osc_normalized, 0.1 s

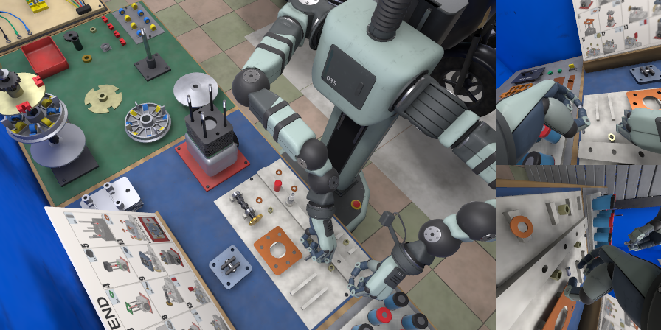R 457 247 20, 55 -5 -83, 8 100 0, 12, tips 14 22 91, 14 56 91, 6 37 62, -8 34 56. L 455 348 108, 21 -45 -87, -91 -43 0, 0, tips 15 -29 90, 16 -46 92, 5 -36 57, -8 -35 51. Base. Camera 744 301 880, -34 -35 -88, -76 65 4

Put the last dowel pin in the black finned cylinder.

[0.010, 0.009, -0.001, 0.000, -0.020, -0.019, 0.72, 0.000, 0.000, 0.000, 0.000, 0.000, 0.000, 0.000, 0.000, 0.000, 0.000, 0.000, 0.000, 0.000, 0.000, 0.000, 0.000, 0.000, 0.000, 1.00, 0.000, 0.000, 0.000, 0.000, 0.000, 0.000, 0.000, 0.000, 0.000, 0.000, 0.000, 0.000, 0.000, 0.000, 0.000]
